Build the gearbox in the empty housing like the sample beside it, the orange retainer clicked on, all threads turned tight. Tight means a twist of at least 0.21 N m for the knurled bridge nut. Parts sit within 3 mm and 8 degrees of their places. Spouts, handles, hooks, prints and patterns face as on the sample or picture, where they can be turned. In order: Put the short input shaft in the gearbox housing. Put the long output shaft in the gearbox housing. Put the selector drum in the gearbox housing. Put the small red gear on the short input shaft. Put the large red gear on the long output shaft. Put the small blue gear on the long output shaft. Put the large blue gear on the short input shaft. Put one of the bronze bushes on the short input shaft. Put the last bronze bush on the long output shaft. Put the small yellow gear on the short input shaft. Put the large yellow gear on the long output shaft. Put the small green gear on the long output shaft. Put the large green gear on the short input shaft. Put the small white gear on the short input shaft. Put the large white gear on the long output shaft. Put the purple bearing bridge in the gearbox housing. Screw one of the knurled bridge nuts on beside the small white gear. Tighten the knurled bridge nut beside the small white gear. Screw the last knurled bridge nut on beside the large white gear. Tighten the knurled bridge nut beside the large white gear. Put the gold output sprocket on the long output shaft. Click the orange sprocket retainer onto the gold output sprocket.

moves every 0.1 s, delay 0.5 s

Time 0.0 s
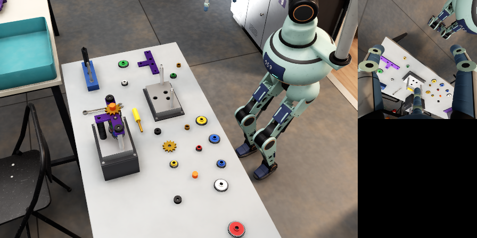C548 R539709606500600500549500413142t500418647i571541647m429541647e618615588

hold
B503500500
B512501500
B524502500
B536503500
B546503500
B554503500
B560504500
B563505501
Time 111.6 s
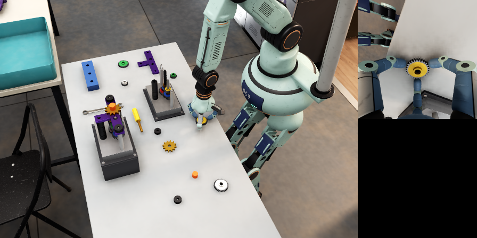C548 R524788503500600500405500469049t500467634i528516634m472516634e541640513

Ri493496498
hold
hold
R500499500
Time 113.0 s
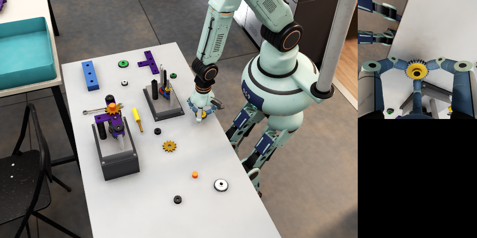C548 R522775505500600500405500469040t500471631i524514632m476513631e550631520

R466468529
R464472531
R464477532
R465486531
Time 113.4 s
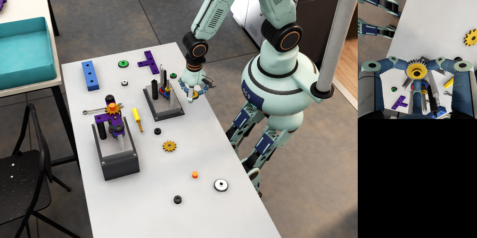C548 R511756515500600499405500469040t500471631i524513632m476513631e560623530

R469496527
R479507517
R490514508
R497510503
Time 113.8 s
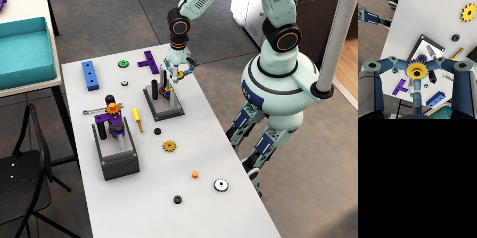C548 R495744528500600499405500469040t500471631i524514632m476513631e560622536

hold
hold
hold
R500504499
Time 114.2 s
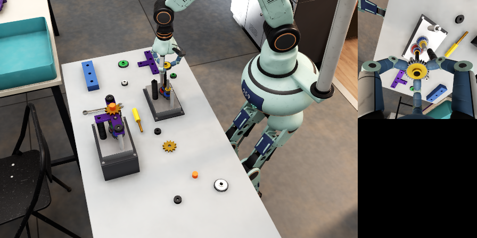C548 R486746537500600500405500469040t500471631i524514632m476513631e552626538

R500508499
R500509499
R500509500
R501515500
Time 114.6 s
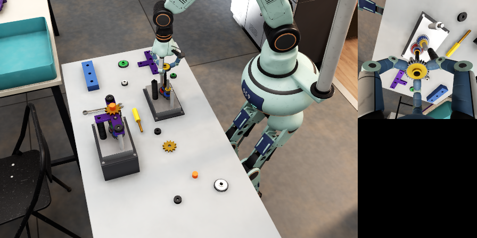C548 R486747537500600500405500469040t500471631i524514632m476513631e552626538

R501521500
R500526500
R499528500
R500523500
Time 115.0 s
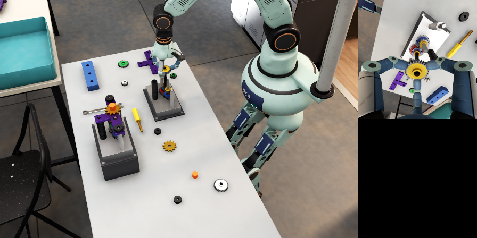C548 R486750536500600500405500469040t500471631i524514632m476513631e550627537

R500516500t500503499i495498497m505497498
R501508500t500501499i498499499m502499499
R500502500t500499500i501500500m499501500
Rt500497500i503501500m497502500
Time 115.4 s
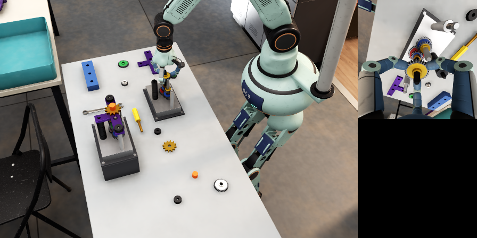C548 R486761537500600500405500469040t500471631i524513632m476513631e543632537

Rt500496501i504502502m496502502
hold
Rt500498502i503502503m498501503
R501498500m499501502
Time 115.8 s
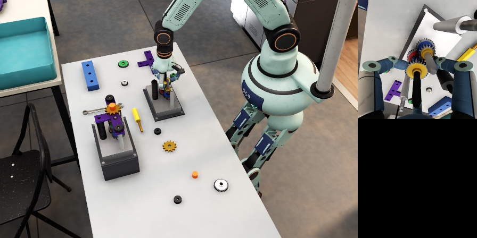C548 R486766537500600500405500469041t500470631i524514632m476514632e540634537

R501488500m499501501
R500477500t500506499i496498498m504498498
R500465500t500506499
R501457502
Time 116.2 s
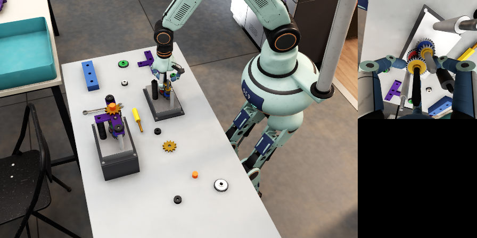C548 R486765537500600500405500469049t500466633i528516634m472516633e540634537

R503462510500498499500i496498500m504498500
R504475519500495499500i497499500m503499500
R506490532500491500500m502499500
R510504543500487500500t500502500
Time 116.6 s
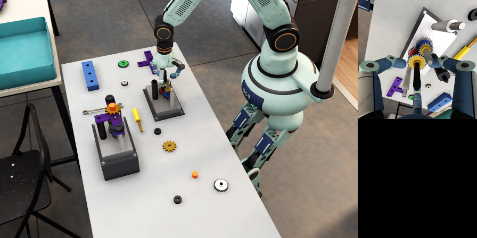C548 R486756536500600500405500469044t500470633i527515633m474515633e546629537

R511516545500487500500
R510525545501488500500
R508534539501489499500
R507539533501490500500
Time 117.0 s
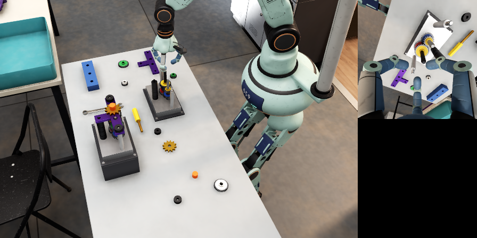C548 R488745545500600500408500462038t500472633i523514633m477513633e554624540

R506543526501493500500
R504544518500495500500
R502536509500497500500
R500526503
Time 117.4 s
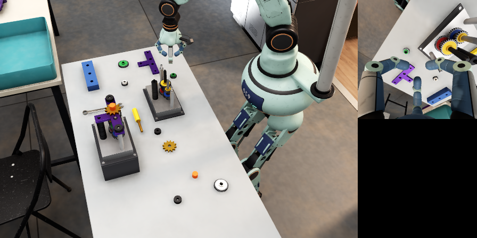C548 R493755563500600499416500445037t500474633i523514633m477513633e549627547

R500514500
hold
hold
hold
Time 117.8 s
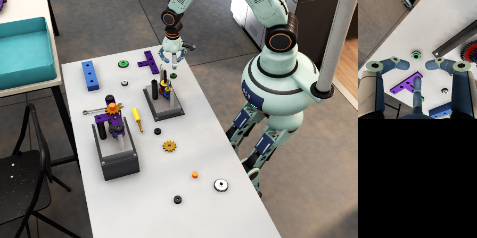C548 R495772572501600499421500439037t500474633i523514633m477513633e538636554

R500508500
R500517500
R500522500
R500524500
R500520500
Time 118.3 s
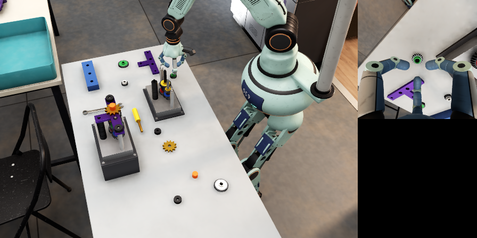C548 R495776572500600500421500439037t500474633i523514633m477513633e535638554

R500514500
R500507500
hold
hold
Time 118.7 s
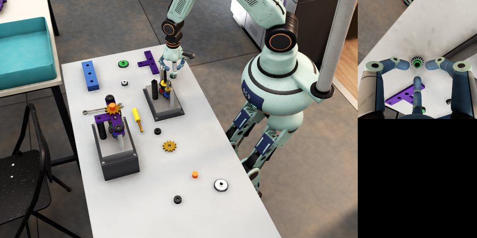C548 R495785572501600500421500439037t500474633i523514633m477513633e530643556

Rt500504500i497498500m503498500
Rt500501499i497498498m503498498
Rt500503500i497498500m503498500
R500501500t500501499i497498499m503499499
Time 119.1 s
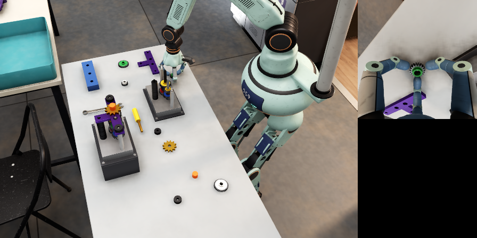C548 R495789572500600500421500439037t500474633i523513633m477513633e527646556

Rt500502501i499499501m501500501
R500500500t500501499i497498499m503499499
R500500500t500504498i494497497m506496497
R500503500t500500501i501500500m499500500
